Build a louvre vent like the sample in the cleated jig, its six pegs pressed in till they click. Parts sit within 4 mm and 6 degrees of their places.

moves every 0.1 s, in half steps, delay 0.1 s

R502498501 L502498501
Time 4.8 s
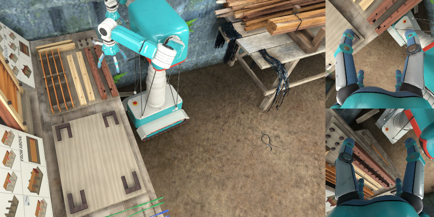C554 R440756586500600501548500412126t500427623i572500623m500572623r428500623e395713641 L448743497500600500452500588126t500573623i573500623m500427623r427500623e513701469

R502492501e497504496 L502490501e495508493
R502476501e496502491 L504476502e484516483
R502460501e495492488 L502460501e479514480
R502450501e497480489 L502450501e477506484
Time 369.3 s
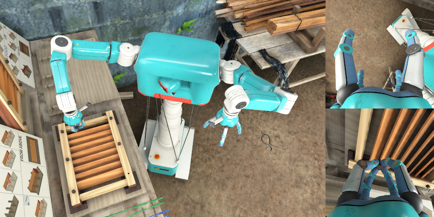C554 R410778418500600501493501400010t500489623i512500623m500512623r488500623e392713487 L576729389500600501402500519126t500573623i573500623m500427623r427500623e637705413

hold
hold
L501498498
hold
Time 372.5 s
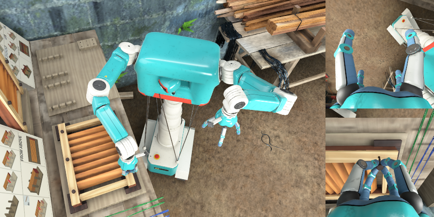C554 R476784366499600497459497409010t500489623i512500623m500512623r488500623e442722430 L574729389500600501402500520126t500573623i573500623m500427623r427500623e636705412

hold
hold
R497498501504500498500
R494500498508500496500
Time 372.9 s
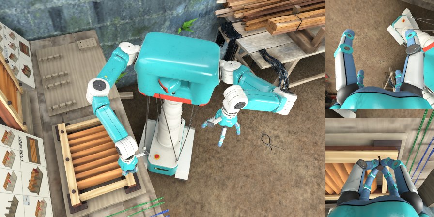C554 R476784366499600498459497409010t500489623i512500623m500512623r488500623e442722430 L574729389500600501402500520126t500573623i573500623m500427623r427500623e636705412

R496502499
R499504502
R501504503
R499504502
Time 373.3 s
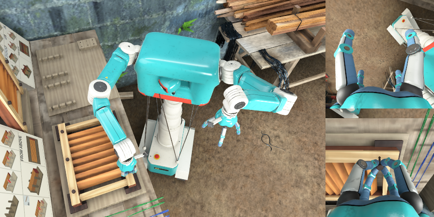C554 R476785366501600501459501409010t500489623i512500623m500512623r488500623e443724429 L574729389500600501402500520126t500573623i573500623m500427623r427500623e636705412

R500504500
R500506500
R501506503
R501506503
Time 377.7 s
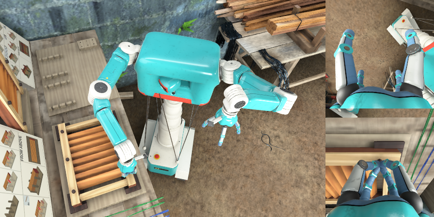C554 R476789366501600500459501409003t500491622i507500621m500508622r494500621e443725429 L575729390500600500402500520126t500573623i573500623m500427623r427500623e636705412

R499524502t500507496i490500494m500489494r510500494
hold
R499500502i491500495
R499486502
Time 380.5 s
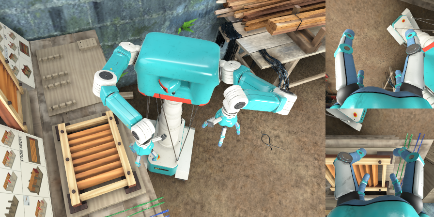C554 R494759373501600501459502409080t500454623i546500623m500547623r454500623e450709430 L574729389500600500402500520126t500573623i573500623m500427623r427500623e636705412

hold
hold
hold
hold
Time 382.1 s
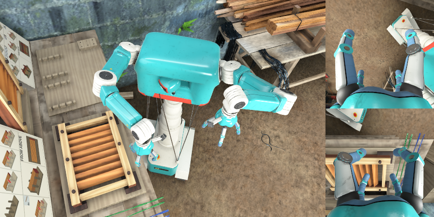C554 R494759373501600501459502409080t500454623i546500623m500547623r454500623e450709430 L574729389500600500402500520126t500573623i573500623m500427623r427500623e636705412

done
